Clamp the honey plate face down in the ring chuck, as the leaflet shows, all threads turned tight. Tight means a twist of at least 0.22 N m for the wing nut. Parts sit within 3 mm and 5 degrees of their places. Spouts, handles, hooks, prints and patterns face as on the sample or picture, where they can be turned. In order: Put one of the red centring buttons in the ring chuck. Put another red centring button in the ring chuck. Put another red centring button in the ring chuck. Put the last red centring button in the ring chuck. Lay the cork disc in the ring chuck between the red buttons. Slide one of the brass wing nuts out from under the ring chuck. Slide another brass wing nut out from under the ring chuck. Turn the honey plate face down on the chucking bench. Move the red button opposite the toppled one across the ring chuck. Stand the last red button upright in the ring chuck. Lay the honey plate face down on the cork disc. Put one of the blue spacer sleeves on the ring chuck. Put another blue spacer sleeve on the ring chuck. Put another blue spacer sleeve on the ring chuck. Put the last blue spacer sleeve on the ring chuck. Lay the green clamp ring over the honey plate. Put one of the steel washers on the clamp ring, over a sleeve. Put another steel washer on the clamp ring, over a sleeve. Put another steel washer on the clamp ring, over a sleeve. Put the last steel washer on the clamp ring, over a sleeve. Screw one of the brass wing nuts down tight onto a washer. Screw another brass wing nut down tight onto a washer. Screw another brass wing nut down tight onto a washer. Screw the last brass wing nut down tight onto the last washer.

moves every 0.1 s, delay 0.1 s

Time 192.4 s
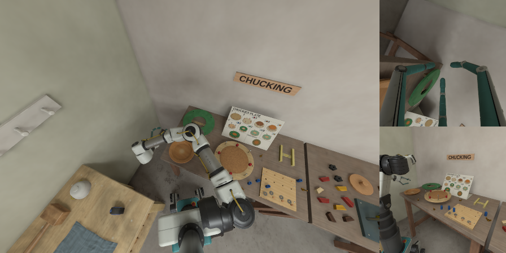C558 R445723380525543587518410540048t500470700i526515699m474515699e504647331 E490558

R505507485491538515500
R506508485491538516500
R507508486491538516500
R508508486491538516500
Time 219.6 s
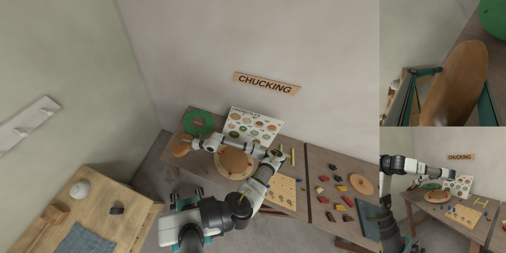C558 R479733357421553530550585481014t500495699i514510696m486510696e618677306 E490558

R519502490
R514503492
R507504495t500522490i500494499m499495499
R502504496t500507497i501496500m499496500
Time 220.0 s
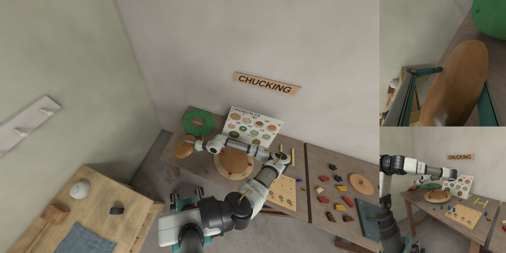C558 R484734355421553530550585481014t500495699i514510696m486510696e622676302 E490558

Rt500499500i501500500m499500500
Rt500498500
Rt500499500i502501500m497501500
Rt500499499i503501500m497501500
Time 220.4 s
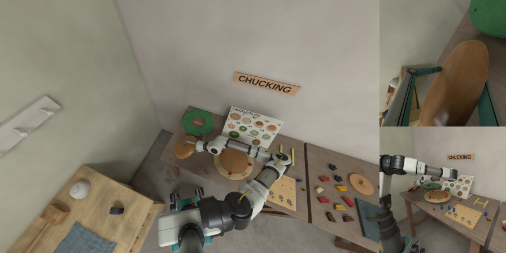C558 R485736355421553530549585481017t500492700i514511696m486511696e623676301 E490558

Rt500494500i507503501m493503501
Rt500480499i516507502m484507502
Rt500474500i524511503m476511503
Rt500476500i529514502m471514502
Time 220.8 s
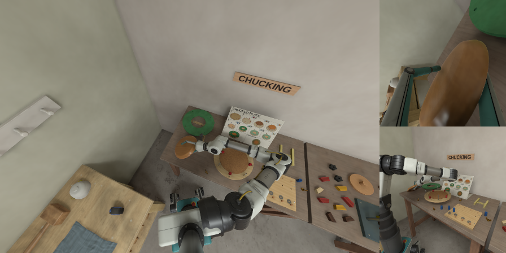C558 R485736355421553530549585481033t500484699i522515697m478514697e623676301 E490558

Rt500482501i529514500m471515500
Rt500484501i528514498m472515498
Rt500488500m479511497
Ri499500500
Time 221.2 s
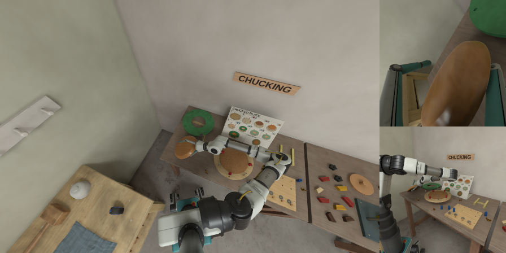C558 R485736355421553530549585481105t500455700i558532699m442533699e622676301 E490558

Ri489495502m497502500
Ri487494502m504498501
Ri491496501m508496502
Rm510495502
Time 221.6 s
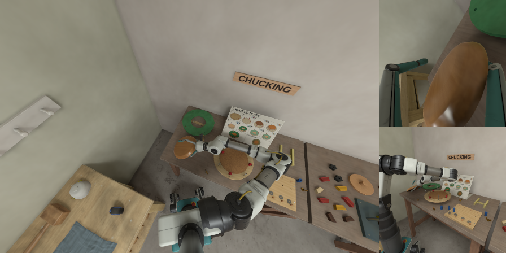C558 R485736355421553530549585481116t500448699i555532700m432539697e622676301 E490558

Rm510495502
Rm509495501
Ri500499500m508495501
Rm506496501
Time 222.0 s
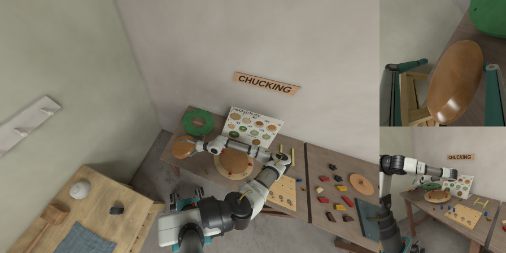C558 R485736355421553530549585481104t500448699i551530700m444533699e622676301 E490558

Ri501499500
Rm503498500
Ri501500500m501499500
hold
Ri501500500
Rm499500500
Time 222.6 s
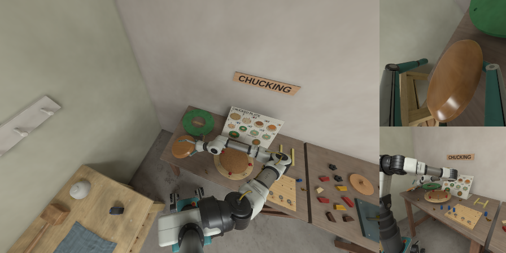C558 R485736355421553530549585481101t500448699i552530700m450529700e622676301 E490558

Ri501500500
Rm498500499
hold
hold
Rm499500500
Rm499500500
hold
hold
hold
hold
Rm499500501
hold
hold
hold
hold
Rm501499500
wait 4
Ri500500499m501499499
Ri499500500
hold
Ri500499500
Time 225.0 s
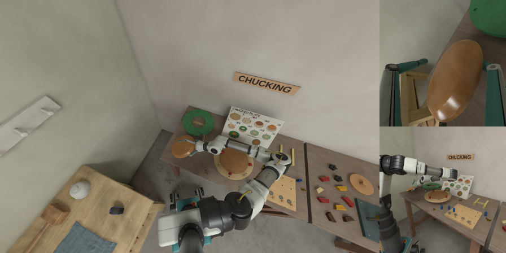C558 R485736355421553530549585481102t500448699i552531699m449530699e622676301 E490558

R499498498i500499500m499500500
R503498496500500498500
R507497493499501496500
R511496491498501495500
R512496489498502494500m500500501
R513497490498502494500
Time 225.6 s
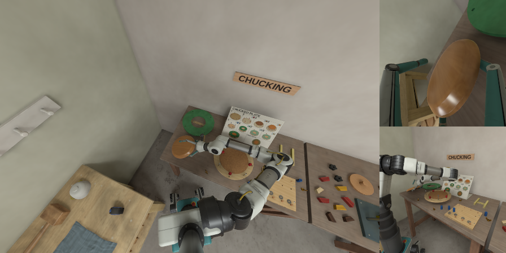C558 R487735354422555530551583480102t500448699i552530699m448530699e624675300 E490558

R513498489498502494500m500500501
R515499490498501494500
R516500489497501493500i501499501
R518503490497500493500
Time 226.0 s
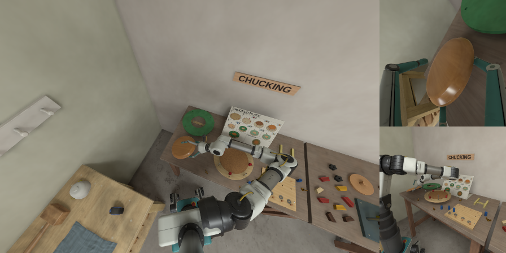C558 R492735351426560531556580477103t500448699i552530699m447531700e626672297 E490558

R518505489497500492500
R520507489497500492500m500499499
R520508489497500492500
R519509490496500492500
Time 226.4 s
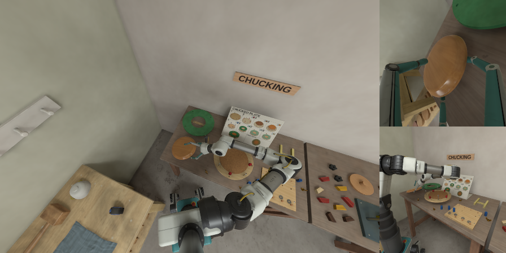C558 R499737348431567529562574474103t500448699i553531700m448531700e628670294 E490558

R518509491496500492500i499498499m500499500
R516510491497500492500
R515510492497500492500
R514511492498500493500i499500500m501498500
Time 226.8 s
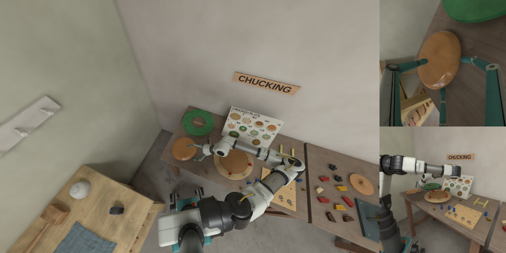C558 R505741345437573526568568472103t500448699i553529699m447531699e630668292 E490558

R513511493498500495500i499500500m502499500
R512511493498500496500i498500500m503499500
R511509494498500497500i497499500m504499500
R510506494i496498500m504498500
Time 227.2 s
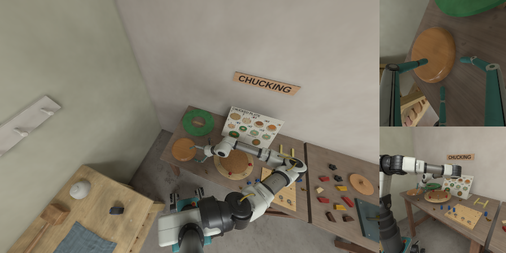C558 R510745343442578524572563470101t500448699i551529699m449529699e631668290 E490558

R510503494500500498500i496498500m504498500
R510501494500500499500i496498500m504498500
R510501494i496499500m503499500
R510500494m503499500
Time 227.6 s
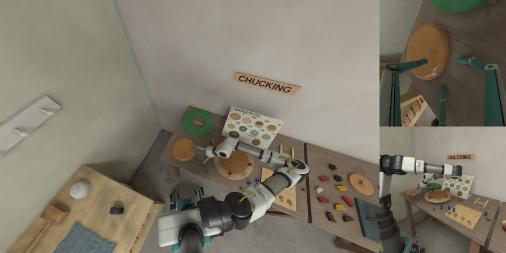C558 R514747342444579524573561470093t500448699i547526699m454526699e632667288 E490558

R510500494
R510500494i499501501m501501501
R509500495i500502501
R506500496
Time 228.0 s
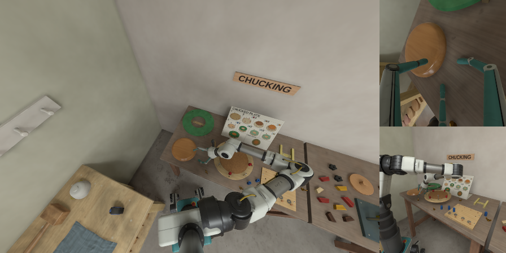C558 R517747340444579524573561469089t500448699i544524699m456524699e634665284 E490558

Ri501503500m499503500
hold
Ri502504500m498504500
hold
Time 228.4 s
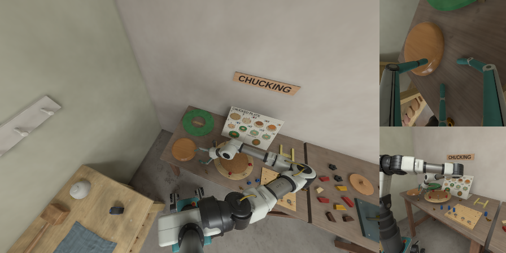C558 R519747340444579524573561470088t500448699i544524700m457524700e635664282 E490558

hold
R499490499i502505500m497504500
R499479499t500503500i498501500m502501500
R499464499t500508500i492496500m508496500
R499453499t500512500i491493500m510493500
R500440498500499499500t500512500i490493500m510493500
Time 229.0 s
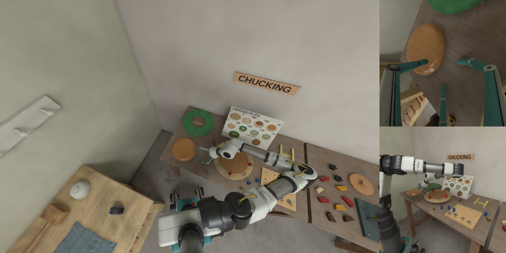C558 R519743339444579524573561469085t500451699i542526700m458525700e635663281 E490558

R506432497500499498500t500512500i490493500m510493500
R523436492499496494500t500512500i490493500m511494500
R543447487498493490500t500512500i489494500m511494500
R561466482498490487500t500504499i495497499m505497499
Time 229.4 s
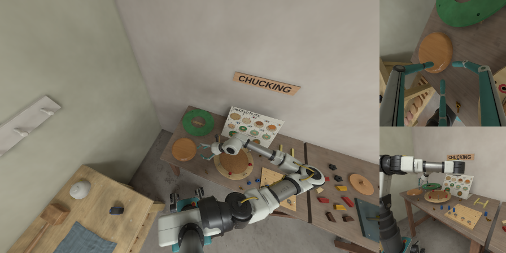C558 R522724339445581523575559470054t500467700i529517700m471517700e637658277 E490558

R571481480497489485500t500513497i483490495m517490495e513484449
R576492478497488484500t500502500i497498500m502499500e510486448
R577497478497488483500t500510498i488493497m512493497e506490453
R577499479497488483500t500496502i506504503m494504503
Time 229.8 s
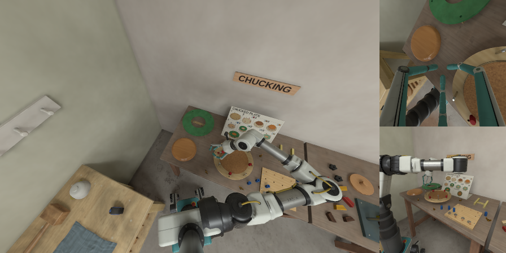C558 R543716333456588515586546477024t500480698i515509697m485509697e641652263 E490558

R577500478497488482500
R578500478497488482500t500494502
R578500478497488482500m497501500
R578500478496488482500i501500500e499492465
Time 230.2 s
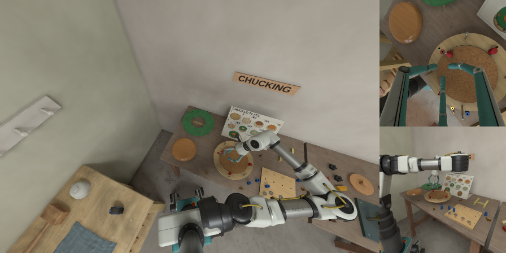C558 R569717326471595508595529488034t500476700i520512700m480512700e642649249 E490558

R576501478496488482500e499493465
R570501480497489483500
R562501482497491485500
R549500485498493488500
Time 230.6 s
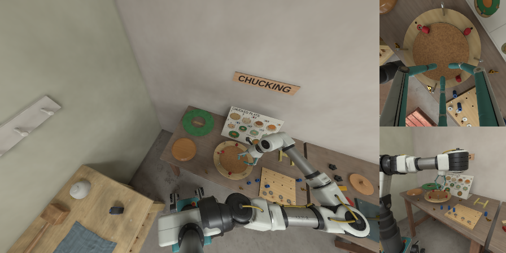C558 R594718320489599502599511500036t500476700i521512700m479512699e641647238 E490558

R536499489498495491500
R521499493
R510499496
hold
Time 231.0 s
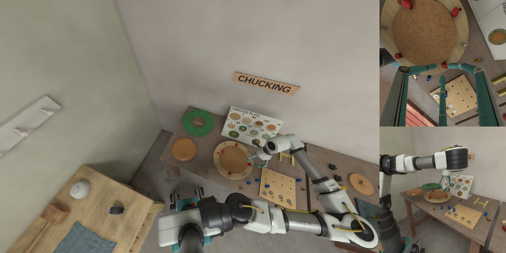C558 R608718316499600500600501507036t500476700i521512700m479512699e641645233 E490558

hold
hold
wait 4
R499506499
R499514499501499500500
